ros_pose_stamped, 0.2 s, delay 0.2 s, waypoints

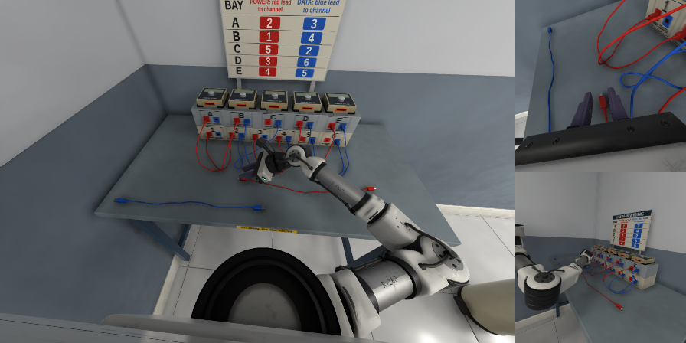R 652 92 49, 12 80 -59, 99 -15 1, 28. Base. Head 5 50. Camera 247 7 544, 64 6 -76, 9 -100 0
pose: {position: {x: 0.6524, y: 0.0920, z: 0.0489}, orientation: {x: -0.674, y: -0.583, z: -0.345, w: 0.294}}
gripper: {position: 0.0279}
base: {forward: 0.0000, left: 0.0000, turn_left: 0.000}
head: {pan: 0.088, tilt: 0.871}

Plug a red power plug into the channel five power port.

pose: {position: {x: 0.6513, y: 0.0922, z: 0.0381}, orientation: {x: -0.663, y: -0.594, z: -0.340, w: 0.302}}
base: {forward: 0.0000, left: 0.0001, turn_left: 0.001}
head: {pan: 0.080, tilt: 0.866}
